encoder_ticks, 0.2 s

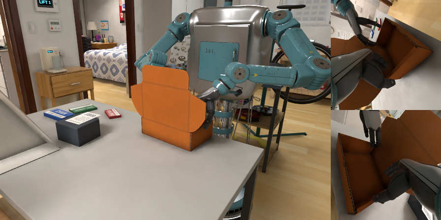R joints 43 30 -52 109 33 -69 24, 488 -78 95, 4 3 -100, 83 56 5, 75, tips 15 2 125, 21 91 126, 4 92 125. L joints 52 40 -61 103 55 -51 -38, 519 120 89, 45 9 -89, -13 99 3, 43, tips 15 -18 125, 21 -76 126, 4 -76 125. Torso joints 331. Base. Camera 1199 476 415, -76 -56 -34, -60 80 1
2542,2393,1456,3292,2427,1259,2323,75,15,2,125,21,91,126,4,92,125,2638,2506,1352,3222,2677,1468,1614,43,15,-18,125,21,-76,126,4,-76,125,331,0,0,2048

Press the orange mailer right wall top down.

2532,2391,1451,3279,2417,1277,2320,75,15,2,124,21,91,126,4,92,125,2638,2505,1352,3220,2678,1469,1613,43,15,-18,125,21,-76,126,4,-76,125,331,0,0,2048
